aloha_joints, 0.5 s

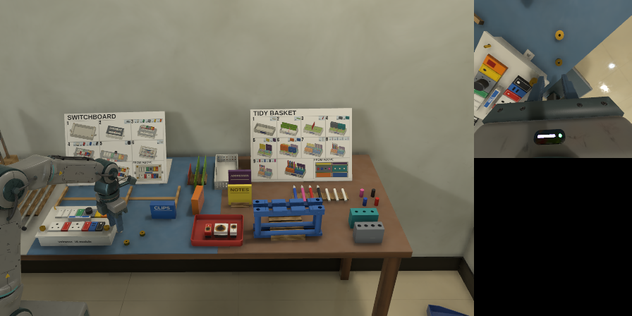R joints -77 16 -10 106 3 58 14, 228 423 89, 0 0 -100, 78 -63 0, 35. Torso joints 319. Base. Camera 727 -670 1064, -6 84 -54, 100 6 -2
[-1.339, 0.274, -0.175, 1.857, 0.058, 1.015, 0.249, 0.32, 0.319, 0.000, 0.000, 0.000]

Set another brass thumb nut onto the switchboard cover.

[-1.255, 0.345, -0.131, 1.888, 0.048, 0.908, -0.066, 0.32, 0.319, 0.000, 0.000, 0.000]
